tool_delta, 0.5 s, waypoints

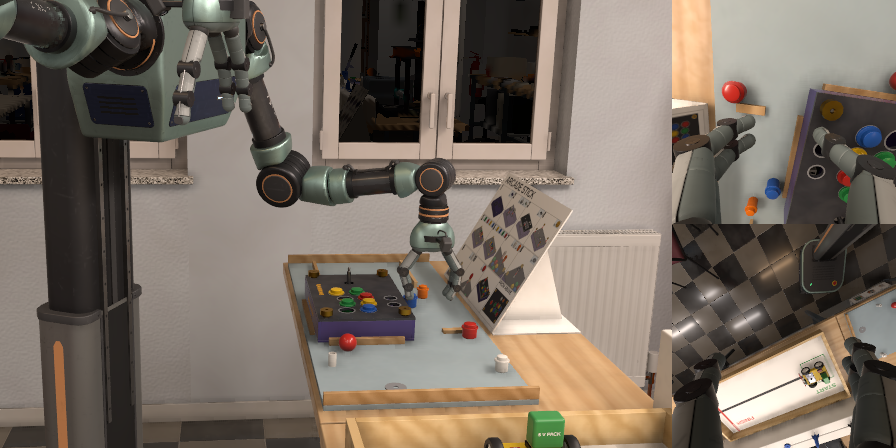R -145 115 1074, 0 100 0, 31 0 95, 126, tips 0 -75 146, 12 74 147, -12 74 147. L 201 550 1734, 0 100 -1, -98 -1 -21, 64, tips 0 41 146, 12 -39 146, -12 -40 146. Base. Camera 649, 1 23 97, 100 -2 0

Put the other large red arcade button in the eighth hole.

R499501500500500500500 L533425517501500494500t500500500i500500500m500500500 B500500500
